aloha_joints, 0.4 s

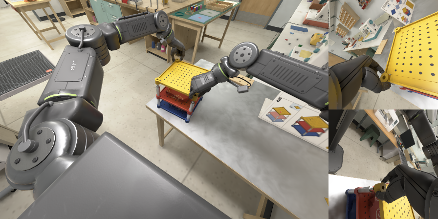R joints 95 14 -92 85 125 -63 -77, 457 103 207, 18 18 -97, -71 71 0, 11, tips 12 23 104, 13 55 105, 5 38 52, -8 36 47, -19 36 43. L joints 99 47 -101 64 118 -57 -36, 649 289 207, 0 0 -100, -70 71 0, 11, tips 12 -23 104, 13 -55 105, 6 -38 53, -9 -36 47, -19 -35 43. Torso joints 700. Base. Head 32 54. Camera 117 40 561, 49 31 -81, 53 -85 0
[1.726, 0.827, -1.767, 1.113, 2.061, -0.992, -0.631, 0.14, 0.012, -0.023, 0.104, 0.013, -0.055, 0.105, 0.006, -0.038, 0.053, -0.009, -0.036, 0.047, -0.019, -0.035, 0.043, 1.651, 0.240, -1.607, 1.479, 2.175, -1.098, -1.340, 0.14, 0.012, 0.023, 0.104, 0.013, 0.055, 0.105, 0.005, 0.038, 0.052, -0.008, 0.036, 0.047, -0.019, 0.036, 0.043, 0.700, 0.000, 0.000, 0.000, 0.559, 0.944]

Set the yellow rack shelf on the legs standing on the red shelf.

[1.708, 0.825, -1.767, 1.112, 2.054, -0.982, -0.635, 0.00, 0.013, -0.033, 0.101, 0.014, -0.046, 0.102, 0.006, -0.038, 0.052, -0.009, -0.036, 0.048, -0.018, -0.035, 0.043, 1.627, 0.243, -1.611, 1.479, 2.165, -1.086, -1.351, 0.00, 0.012, 0.033, 0.101, 0.014, 0.046, 0.102, 0.005, 0.038, 0.052, -0.008, 0.036, 0.047, -0.018, 0.035, 0.044, 0.700, 0.000, 0.000, 0.000, 0.558, 0.944]
